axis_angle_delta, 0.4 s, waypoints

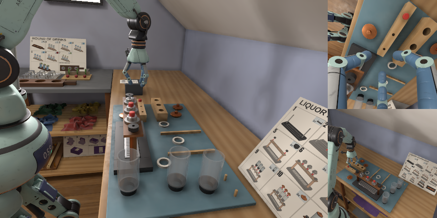R 407 228 189, 0 -1 -100, 100 0 0, 48, tips 0 -32 146, 27 16 146, -28 16 146. Base. Camera 328 -634 449, 21 89 -41, 98 -20 7

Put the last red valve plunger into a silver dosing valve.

position: 1.8 9.4 -5.4; rotation: 0.96 -0.28 0.08 0.6; gripper: 4.8; thumb: 0.0 -0.1 0.0; index: 0.0 0.0 0.0; middle: 0.0 -0.1 0.0
base: 0.0 0.0 0.0
